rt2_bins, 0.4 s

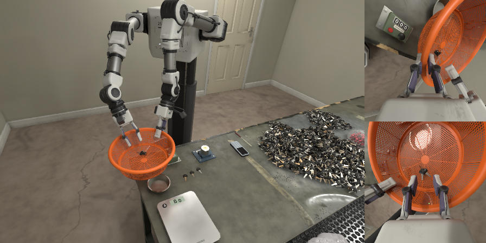R 688 55 169, 9 47 -88, 65 -70 -31, 38. L 597 133 159, 50 -5 -87, 86 -12 50, 11. Camera 1281 459 727, -80 -25 -54, -33 94 5

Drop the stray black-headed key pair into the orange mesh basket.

0 117 100 170 128 128 128 133 129 137 128 127 127 133 255
